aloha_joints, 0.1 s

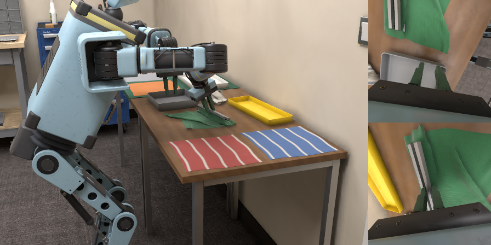R joints 120 14 -107 103 -116 70 -6, 508 5 821, 36 8 -93, -91 -20 -37, 14. L joints 117 51 -95 132 -95 78 -4, 382 165 867, 2 -14 -99, -100 -9 -1, 29. Torso joints 378. Base. Camera -106 -1612 1381, 28 90 -34, 95 -30 -1
[2.042, 0.889, -1.659, 2.301, -1.663, 1.359, -0.069, 0.26, 2.088, 0.249, -1.863, 1.795, -2.017, 1.216, -0.108, 0.13, 0.378, 0.000, 0.000, 0.000]

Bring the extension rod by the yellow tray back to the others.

[2.042, 0.889, -1.659, 2.301, -1.663, 1.359, -0.069, 0.26, 2.086, 0.248, -1.867, 1.798, -2.024, 1.216, -0.106, 0.07, 0.378, 0.000, 0.000, 0.000]
